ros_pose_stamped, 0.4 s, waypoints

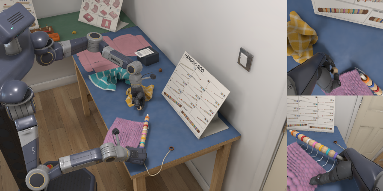R 561 -193 786, 10 49 -87, 100 -3 9, 36, tips 60 -13 115, 21 42 64, 5 33 87, -9 37 59, -15 24 69. L 565 87 833, -16 -79 -59, -29 -54 79, 9, tips 17 -29 106, 18 -63 108, 6 -44 65, -10 -41 58, -21 -41 53. Base. Camera 570 -1165 1953, 1 78 -63, 100 -4 -2
right_pose: {position: {x: 0.5606, y: -0.1932, z: 0.7857}, orientation: {x: -0.686, y: -0.681, z: -0.214, w: 0.144}}
right_gripper: {position: 0.0358}
right_thumb: {thumb_x: 0.0598, thumb_y: -0.0130, thumb_z: 0.1152}
right_index: {index_x: 0.0207, index_y: 0.0425, index_z: 0.0640}
right_middle: {middle_x: 0.0052, middle_y: 0.0331, middle_z: 0.0870}
right_ring: {ring_x: -0.0094, ring_y: 0.0375, ring_z: 0.0590}
right_little: {little_x: -0.0147, little_y: 0.0239, little_z: 0.0689}
left_pose: {position: {x: 0.5650, y: 0.0866, z: 0.8333}, orientation: {x: 0.876, y: -0.169, z: -0.003, w: 0.452}}
left_gripper: {position: 0.0093}
left_thumb: {thumb_x: 0.0174, thumb_y: -0.0292, thumb_z: 0.1064}
left_index: {index_x: 0.0179, index_y: -0.0626, index_z: 0.1082}
left_middle: {middle_x: 0.0064, middle_y: -0.0444, middle_z: 0.0648}
left_ring: {ring_x: -0.0102, ring_y: -0.0414, ring_z: 0.0581}
left_little: {little_x: -0.0215, little_y: -0.0410, little_z: 0.0526}
base: {forward: 0.0000, left: 0.0000, turn_left: 0.000}

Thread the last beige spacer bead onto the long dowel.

right_pose: {position: {x: 0.5608, y: -0.1932, z: 0.7860}, orientation: {x: -0.685, y: -0.680, z: -0.215, w: 0.145}}
right_gripper: {position: 0.0356}
right_thumb: {thumb_x: 0.0596, thumb_y: -0.0131, thumb_z: 0.1159}
right_index: {index_x: 0.0206, index_y: 0.0425, index_z: 0.0635}
right_middle: {middle_x: 0.0052, middle_y: 0.0331, middle_z: 0.0877}
right_ring: {ring_x: -0.0097, ring_y: 0.0402, ring_z: 0.0572}
right_little: {little_x: -0.0125, little_y: 0.0242, little_z: 0.0680}
left_pose: {position: {x: 0.5859, y: 0.0646, z: 0.8393}, orientation: {x: 0.802, y: -0.264, z: 0.027, w: 0.535}}
left_gripper: {position: 0.0000}
left_thumb: {thumb_x: 0.0172, thumb_y: -0.0300, thumb_z: 0.1054}
left_index: {index_x: 0.0179, index_y: -0.0587, index_z: 0.1068}
left_ring: {ring_x: -0.0104, ring_y: -0.0416, ring_z: 0.0579}
left_little: {little_x: -0.0206, little_y: -0.0397, little_z: 0.0536}
base: {forward: -0.0001, left: -0.0001, turn_left: 0.000}
